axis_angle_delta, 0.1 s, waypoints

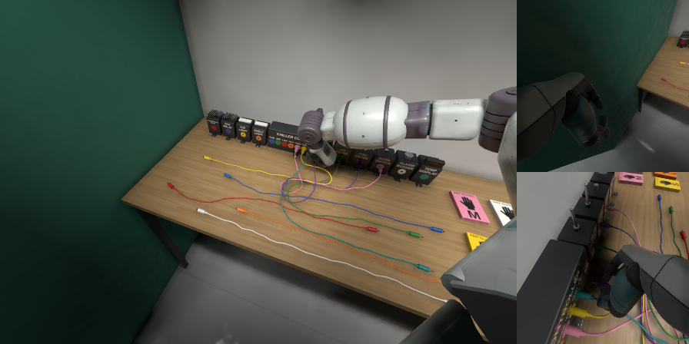R 645 -549 34, 51 -7 -86, -73 -57 -39, 0, tips 23 45 133, 27 72 136, 9 56 78. L 538 417 440, -14 -17 -98, -97 -19 17, 6, tips 24 -39 133, 26 -78 135, 9 -54 93. Base. Head -27 47. Camera 180 -36 655, 61 -31 -73, -45 -89 0

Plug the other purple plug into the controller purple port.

right position: 0.9 -1.1 -0.1; rotation: 0.56 0.20 0.80 0.6; thumb: 0.1 0.6 -0.3; index: 0.1 -0.6 -0.3; middle: 0.0 0.0 -0.1
left position: 0.0 0.0 0.0; rotation: 0.24 -0.39 0.89 0.4; gripper: 0.6; thumb: 0.0 0.0 0.0; index: 0.0 0.1 0.0; middle: 0.0 0.0 0.0
base: 0.0 0.0 0.0
head: 0.6 -0.2
